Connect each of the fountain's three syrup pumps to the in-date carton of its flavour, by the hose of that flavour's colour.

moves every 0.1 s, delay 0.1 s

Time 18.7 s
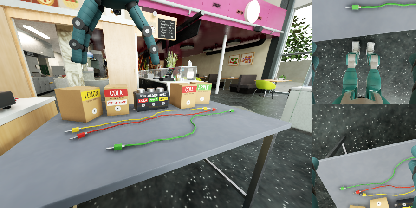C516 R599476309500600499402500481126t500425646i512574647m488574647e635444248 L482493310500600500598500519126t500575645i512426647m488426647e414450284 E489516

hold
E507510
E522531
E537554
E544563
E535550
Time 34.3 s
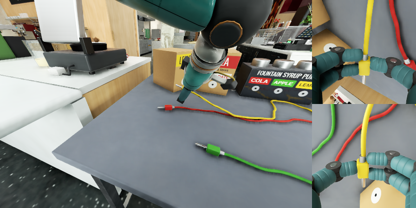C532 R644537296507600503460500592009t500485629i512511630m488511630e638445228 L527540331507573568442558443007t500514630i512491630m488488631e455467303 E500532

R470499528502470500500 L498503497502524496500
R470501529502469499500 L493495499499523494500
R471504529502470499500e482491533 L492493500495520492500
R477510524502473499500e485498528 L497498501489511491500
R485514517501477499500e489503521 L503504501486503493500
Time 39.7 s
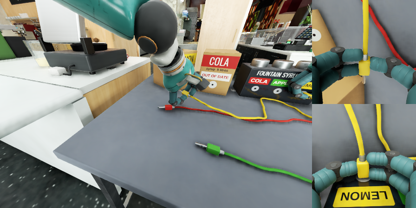C532 R628545330502600506405500533009t500485629i512511630m488511630e619445265 L527543330546576546434564461007t500514630i512491630m488488631e434465304 E500532

R500498501
R500498500
hold
hold
R500500501t500515490i500487493m500487493
R500501500501500500500t500505497i500495498m500495498
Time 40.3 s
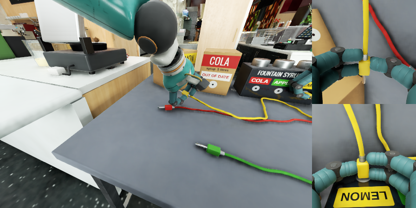C532 R628545329502600507406500533009t500485629i512511630m488511631e619443263 L527543330546576546434564461007t500514630i512491630m488488631e434465303 E500532

R500501498504499498500t500499500i500501500m500501500
R499502496507498497500t500504499i500497499m500497499
R498502495506499499500t500513494i500491496m500490495
R498502494t500519488i500486492m500484491
Rt500521486i500484490m500483489
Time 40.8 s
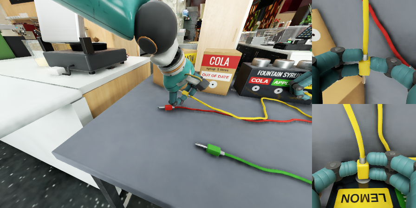C532 R628545329505599515405500531009t500485630i512511631m488512631e622441260 L527543330546576546434564461007t500514630i512491630m488488631e434465303 E500532

hold
R498501496
R499501498
R501500503
R502500507
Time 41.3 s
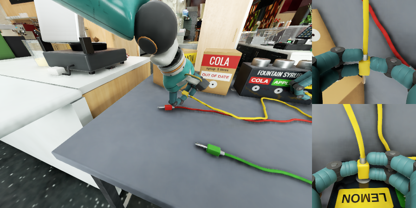C532 R628545329504599515405499532009t500486630i512511631m488511631e622441260 L527543330546576546434564461007t500514630i512491630m488488631e434465303 E500532

R503500510
R503499511
R503499510
R502499508
R500500502
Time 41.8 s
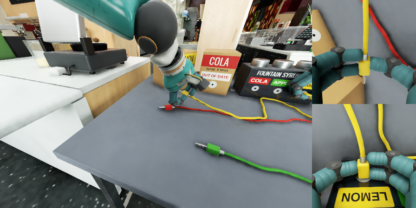C532 R628545330504599514405500531009t500486630i512512631m488512631e621443262 L527543330546576546434564461007t500514630i512491630m488488631e434465304 E500532

R498501496
R497501494
R497501493499500500500
hold
hold
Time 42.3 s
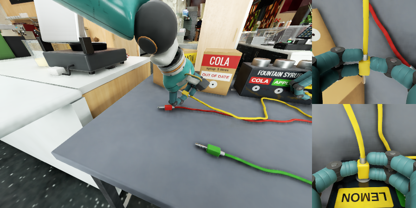C532 R628545329505599516405499531009t500486630i512511631m488511631e622441259 L527543330546576546434564461007t500514630i512491630m488488631e434464303 E500532

R500499499500500500500
hold
hold
hold
R500500500
hold
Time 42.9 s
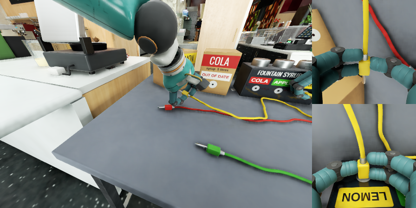C532 R628544329505599516405499531009t500486630i512512631m488511631e622441260 L527543330546576546434564461007t500514630i512491630m488488631e434465303 E500532

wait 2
Rt500519486m500484490
Rt500510494i500492496m500492496
Rt500499500i500500501m500499500
Rt500498500i500502500m500501500
Rt500497500i500503500m500503500
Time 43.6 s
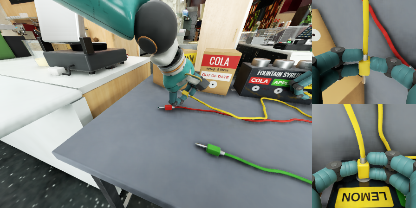C532 R628544329505599516405499531010t500485630i512512632m488512632e622441260 L527543330546576546434564461007t500514630i512491630m488488631e434465303 E500532

Rt500496499i500505499m500504499
Rt500492500i500509500m500509499
Rt500494499
Rt500497500i500505500m500505500
Rm500502500
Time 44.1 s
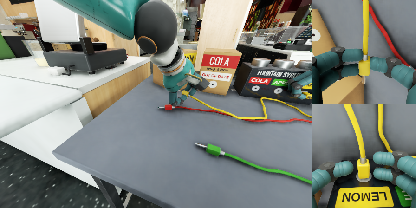C532 R628545329505599516405499531026t500477630i512520631m488521631e622441260 L527543330546576546434564461007t500514630i512491630m488488631e434465304 E500532

hold
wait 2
R496490496500498499500t500498500i500503500m500502500 L500495499503499499500
R490476491501496498500 L499487498506499498500
R481465493503494498500 L497481495509498498500
R472462501505493497500 L496478493513497497500
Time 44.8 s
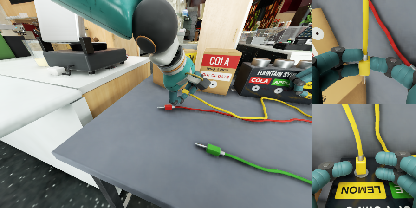C532 R626540327506598517404501529030t500476630i512523631m488523631e623438256 L527541329547573550435567463007t500514630i512491630m488488631e433465303 E500532

R465464509505492497500 L496480490515497496500
R460468515505491497500 L496483489515497495500e496510499
R458471517505491497500 L496486488514497495500
R457473519505492497500 L497489487514497495500
R458475520505492498500 L499491487515496494500
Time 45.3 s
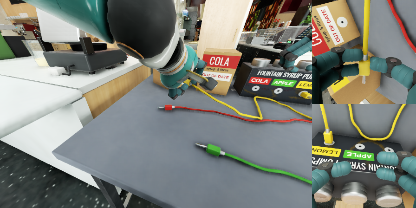C532 R605519334508596528401505512031t500475630i512524631m488524631e620429254 L525529324549552570444580480007t500514630i512491630m488488631e430471303 E500532

R457476522506492498500 L501494487515496494500
R457478523506492498500 L506496488514495494500
R457480525506492498500e482498517 L512497488513494493500e528525497
R459484528507492498500e487508519 L518498494508493495500e532519497
R460489530507492499500e486512522 L523499502502493498500e530513496
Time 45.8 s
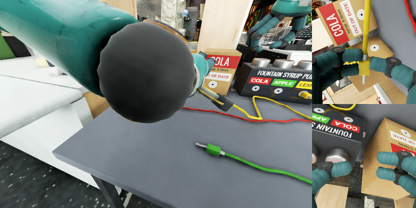C532 R583508346507592538400508499031t500475630i512524631m488524631e611424262 L527525318547528584454589496007t500514630i512491630m488488631e438482301 E500532

R468492526505494499500e486511519 L520499507499495499500e521505497
R479497517503496499500e491511513 L511501507498498500500e510500500
R486500511503497499500e499515509 L506501506497500501500
R489499510503498500500e503520508 L504501506497500502500
R489498510502498500500e506529509 L505500507497500501500
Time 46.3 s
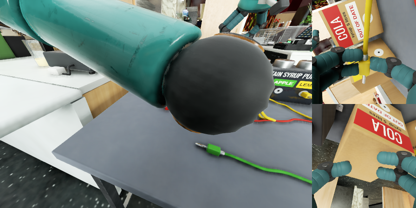C532 R568505357505588546401511490031t500475630i512524631m488524631e606431271 L535525320541528587456589492007t500514630i512491630m488488631e447485300 E500532

R494499508502499500500e508533507 L505501507497500501500e500499500
R499499505e506520503 L504501506497500501500e501496500
R501499502501500500500 L503501504497500501500
R499499500
hold
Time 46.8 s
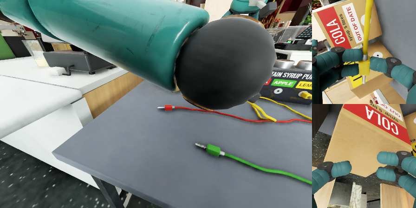C532 R565505361504587549401511489031t500475630i512524631m488524631e608443273 L537526324540533585454588488007t500514630i512491629m488488631e448484301 E500532

hold
hold
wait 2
R501499500
R502497500501500499500
R503496501501499499500
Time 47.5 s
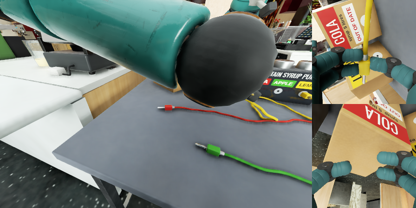C532 R565504361504587549401511489031t500475630i512524631m488524631e609442273 L537526324540534585454588487007t500514630i512491629m488488631e448483301 E500532

R504495501502499499500e502494498
R506493501502499498500e501492496
R507491501502498498500e501490495 Le500500500
R508490502503498498500e502489494
R510489502503498497500e502488493
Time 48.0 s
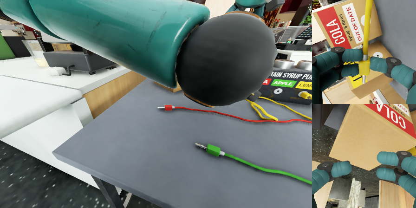C532 R569500362506585553402516486031t500475630i512524631m488524631e610438271 L537526324540534585454588487007t500514630i512491629m488488631e448484301 E500532

R512486501504498497500e503487492
R513486501504499497500e504487490
R515485501504498497500e504487490
R517485500504498497500e506487487
R519483499505498497500e507486485
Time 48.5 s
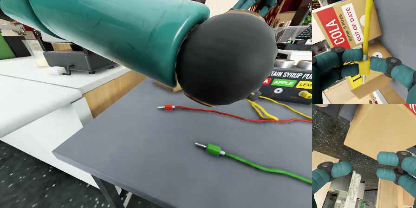C532 R577491362509580560404522484031t500475630i512524631m488524631e612430265 L537526324540534585454588487007t500514630i512491629m488488631e448483301 E500532

R520484498505499497500e507488485
R521483498505499498500e507487483
R522485496504499499500e507487482
R523485495504499499500e509489481
R524485494505499499500e510491480
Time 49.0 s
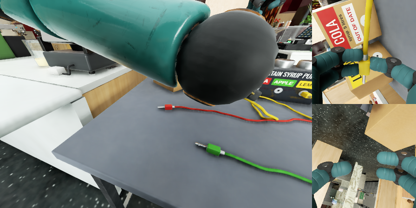C532 R589482361510574567405527484031t500475630i512524631m488524631e616424256 L537526324540534585454588487007t500514630i512491629m488488631e448483301 E500532

R524487494505499500500e510493479
R523490492505498501500e511496479
R522491491505499502500e512497478
R521493491504499503500e511499479
R519496491504498503500e511501480
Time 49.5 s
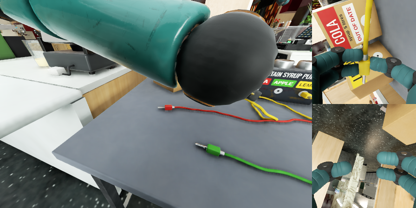C532 R601476357507567574405527485031t500475630i512524631m488524631e622422244 L537526324540534585454588487007t500514630i512491629m488488631e448483301 E500532

R517498490504499504500e512504481
R515498490503500504500e511504482
R514501489502501503500e510506484
R513501490502501503500e509506485
R511501490501502503500e508506487
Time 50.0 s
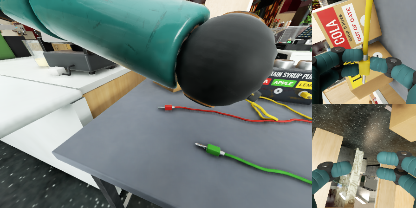C532 R609475351503563577403522486031t500475630i512524631m488524631e627424236 L537526324540534585454588487007t500514630i512492629m488488631e448483301 E500532

R510502490500503503500e507507489
R508504490499503503500e507508490
R505505491499502503500e507509492
R502505492499501503500e507509494
R499507493498501504500e506510496
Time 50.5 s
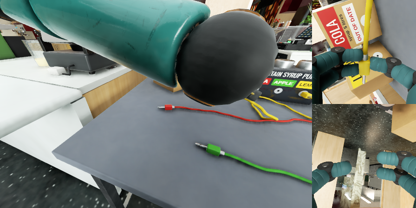C532 R614477346503564577402516490031t500475630i512524631m488524631e631428230 L537526324540534585454588487007t500514630i512492629m488488631e448483301 E500532

R496508494498500504500e506510497
R494509496499500503500e505511499
R492507497499499503500e505510500 Lt500480486
R489509496498498503500e504510501 L500501500
R487506497498498503500e504508502
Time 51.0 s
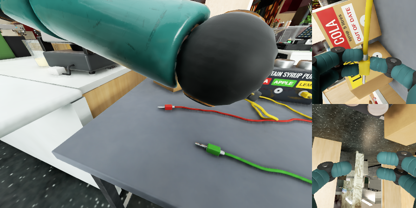C532 R611481343498566575401509490031t500475630i512524631m488524631e634433229 L537526324540534585454588487007t500514630i512491629m488488631e448484301 E500532

R486509497498498503500e503509504
R486506498499497503500e503508503
R485507498498497502500
R484504499498497502500
R484506499498497502500
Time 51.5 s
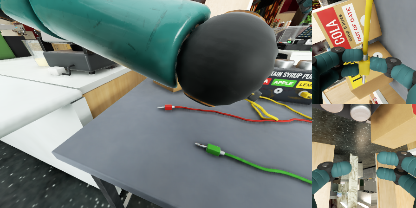C532 R602485342491568573401503484031t500475630i512524631m488524631e636438231 L537526324540534585454588487007t500514630i512491629m488488631e448483301 E500532

R485504499499497501500
R485503498499497501500
R486503498499497501500
R487502499499497500500
R487502499499497500500
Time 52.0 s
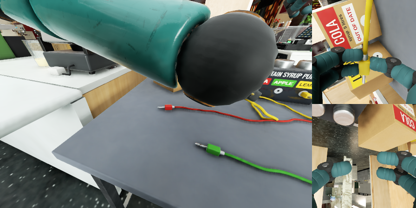C532 R595487341486569571402501479031t500475630i512524631m488524631e636440233 L537526324540534585454588487007t500514630i512491629m488488631e448483301 E500532

R488502499499497500500
R491501498499498500500e498499504
R492501498499498500500e498496502
R492500499
R494501499
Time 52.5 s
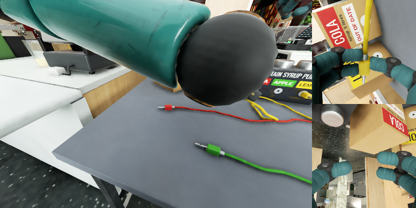C532 R589488340483570569403500475031t500475630i512524631m488524631e636440236 L537526324540534585454588487007t500514630i512491629m488488631e448483301 E500532

R496501499499499500500
R497500500
hold
hold
R488501510501499499500 L502500505498500501500
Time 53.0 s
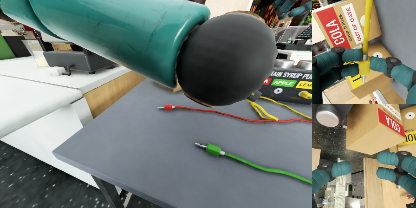C532 R588488340482571568403500474031t500475630i512524631m488524631e636440237 L537526324540534585454588487007t500514630i512491629m488488631e448483301 E500532

R475503521501498498500 L504501511495500502500
R467505529501498497500 L505502515494500502500
R464505532502498497500e485510545 L506503515493500502500
R462505532502497497500 L506503515493500503500
R462505532502497497500 L506503515493501503500
